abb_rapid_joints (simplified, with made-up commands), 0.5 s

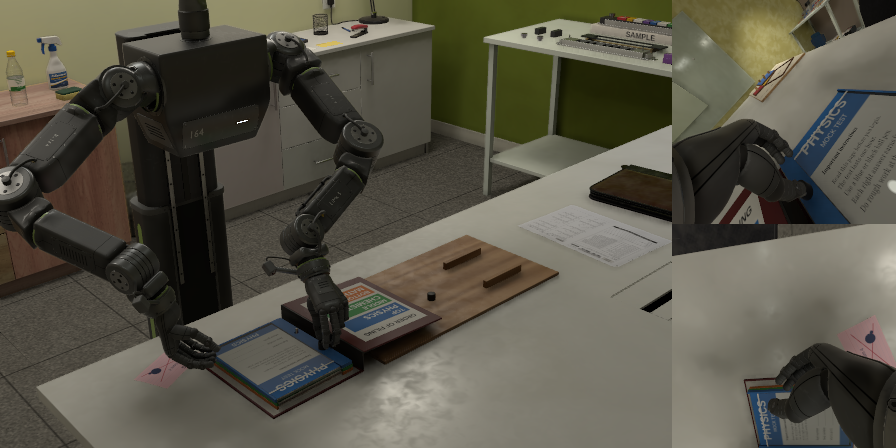R joints 30 64 -47 94 -102 49 -24, 541 -319 107, 69 61 -38, -28 -25 -93, 18, tips 12 24 105, 18 54 105, 4 55 105, -11 55 102, -23 57 92. L joints 60 5 -93 70 19 -56 75, 573 -90 59, 12 -3 -99, -96 24 -13, 31, tips 14 -14 106, 21 -58 106, 5 -58 105, -9 -34 55, -18 -33 50. Torso joints 753. Base. Camera 1676 -951 920, -71 58 -41, 64 77 -3
T_ROB_R: MoveAbsJ [29.7,63.8,-47.0,93.6,-101.6,49.0,-24.4], v10, fine, tool0;
T_ROB_R: g_MoveTo 18.3;
T_ROB_R: Set_thumb [12.4,23.8,104.8];
T_ROB_R: Set_index [17.9,54.4,105.3];
T_ROB_R: Set_middle [3.6,54.8,104.8];
T_ROB_R: Set_ring [-10.7,55.3,101.8];
T_ROB_R: Set_little [-22.9,57.0,92.0];
T_ROB_L: MoveAbsJ [60.4,4.6,-93.2,70.2,18.9,-55.9,75.1], v10, fine, tool0;
T_ROB_L: g_MoveTo 31.3;
T_ROB_L: Set_thumb [13.9,-14.3,106.0];
T_ROB_L: Set_index [20.5,-58.1,105.6];
T_ROB_L: Set_middle [4.8,-58.2,105.0];
T_ROB_L: Set_ring [-8.6,-33.9,55.1];
T_ROB_L: Set_little [-18.2,-33.4,49.6];
Set_torso [752.6];
Set_base [0.0,0.0,0.0];

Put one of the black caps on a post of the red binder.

T_ROB_R: MoveAbsJ [29.5,64.0,-47.0,93.9,-101.7,48.8,-24.2], v10, fine, tool0;
T_ROB_R: g_MoveTo 18.1;
T_ROB_R: Set_thumb [12.3,23.1,104.3];
T_ROB_R: Set_middle [3.6,54.7,104.8];
T_ROB_R: Set_little [-22.9,57.2,92.0];
T_ROB_L: MoveAbsJ [61.7,4.7,-93.5,70.3,28.3,-58.2,70.5], v40, fine, tool0;
T_ROB_L: g_MoveTo 25.6;
T_ROB_L: Set_thumb [12.4,-20.4,104.9];
T_ROB_L: Set_middle [4.8,-57.7,105.0];
T_ROB_L: Set_ring [-8.6,-34.0,55.2];
T_ROB_L: Set_little [-17.6,-33.6,49.1];
Set_torso [753.7];
Set_base [-0.1,0.1,0.0];
